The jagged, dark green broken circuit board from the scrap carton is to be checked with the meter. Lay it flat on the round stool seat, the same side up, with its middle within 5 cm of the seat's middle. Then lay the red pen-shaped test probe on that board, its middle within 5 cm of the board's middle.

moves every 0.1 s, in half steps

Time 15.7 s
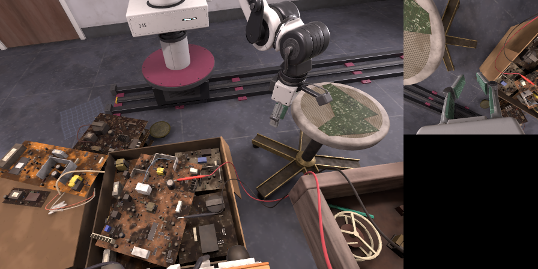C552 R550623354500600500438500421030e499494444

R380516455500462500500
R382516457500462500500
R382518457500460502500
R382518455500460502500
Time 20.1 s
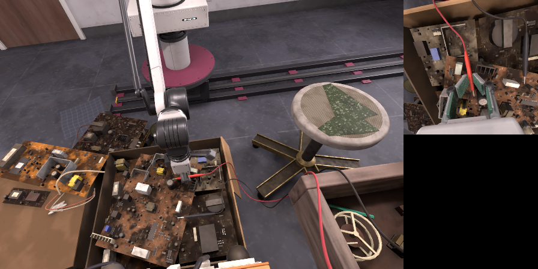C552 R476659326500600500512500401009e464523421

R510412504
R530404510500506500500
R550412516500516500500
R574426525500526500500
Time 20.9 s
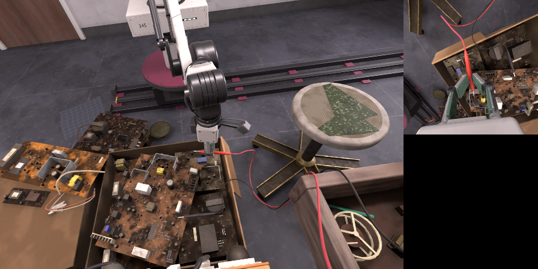C552 R501631335500600499483499401009e475500431

R610448537500536498500
R610450537500538498500
R612454537500538500500
R614460537500536500500
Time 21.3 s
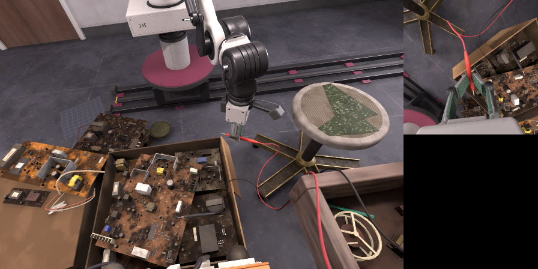C552 R521622342500600499460499408009e484493438

R616464539500536500500
R614468539500538498500
R612474537500540498500
R610482537500542498500
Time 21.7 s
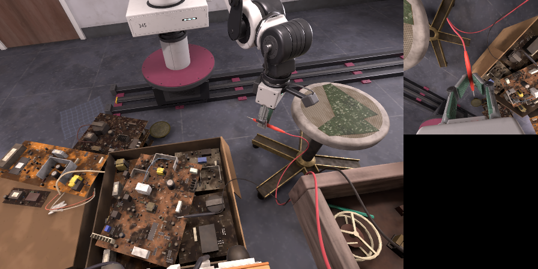C552 R539617348500600499442499419009e493490443

R612486537500542500500
R612490537500542500500
R612492537500542500500
R614496537500542498500
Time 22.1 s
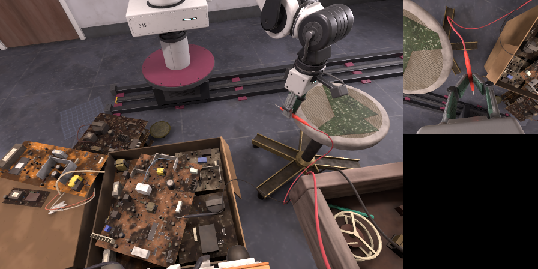C552 R563615356499600499420499440009e503492447

R616500539500544498500
R616502539500544498500
R616502539500542498500
R612502537500542498500
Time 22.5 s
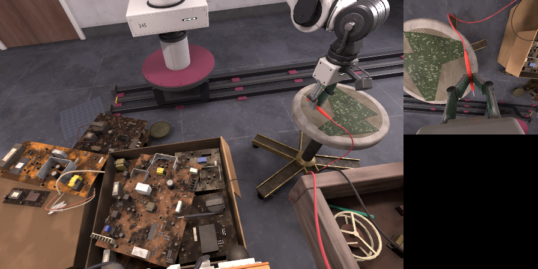C552 R584615363499600500407499464009e513498451

R608502535500542500500
R598506531500538500500
R590512529500532498500
R584520529500522498500
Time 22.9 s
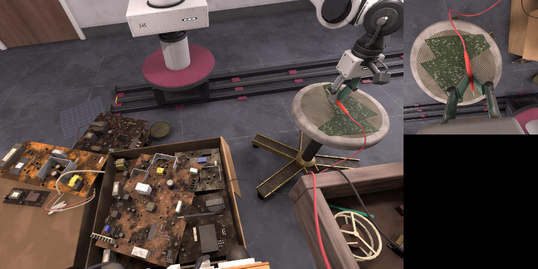C552 R602617369499600500401499487009e522506454

R582524527500514498500
R566524524500508500500
R546520516498506500500
R524512508
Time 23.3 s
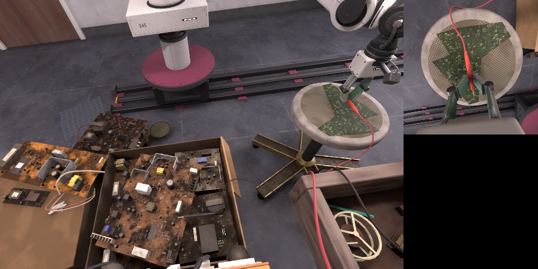C552 R613621373499600500400499492009e528515455

hold
hold
hold
hold
R500512500502500498500
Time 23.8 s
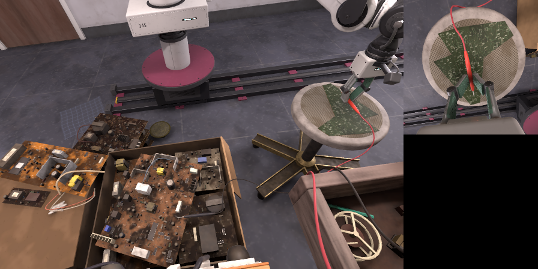C552 R614621373499600499400499493009e528516456

R500526500
R500536498
R500534498
R500528498
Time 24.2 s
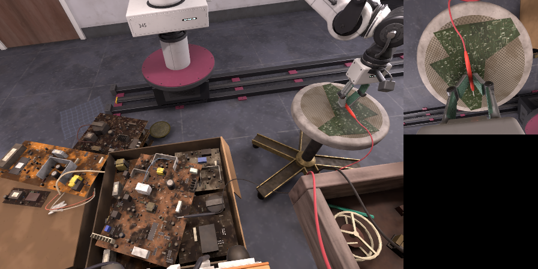C552 R614627373500600500400500493009e529519455

R500518500
R500510500
R500504500500500500518
hold
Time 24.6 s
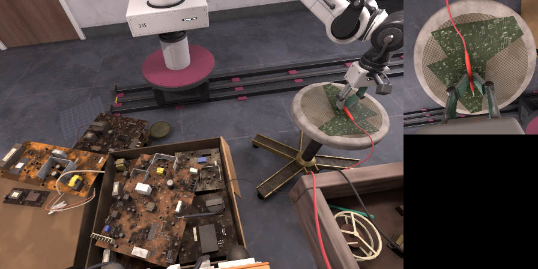C552 R614629373500600500400500493015e529521454

hold
hold
hold
hold
R500486500
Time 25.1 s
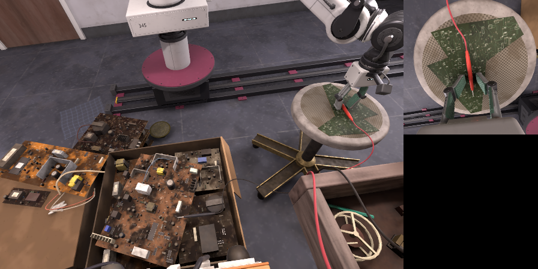C552 R614629373500600500400500493028e529521454

R500468500
R498442502
R496424506500500500540
R490408514500500500540
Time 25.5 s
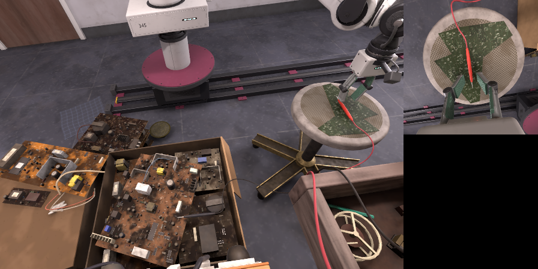C552 R614620373500600500400500493031e528515456

R484400520500500500539
R480406524
R482420522
R486442518
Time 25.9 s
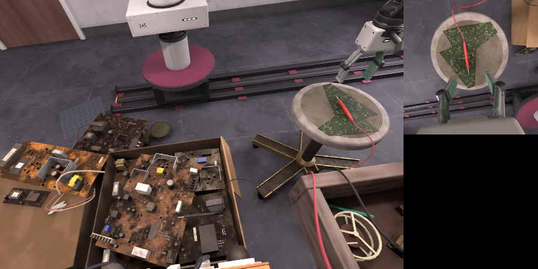C552 R611603377500600500400500493070e524499460

R490460512
R494478506
hold
hold
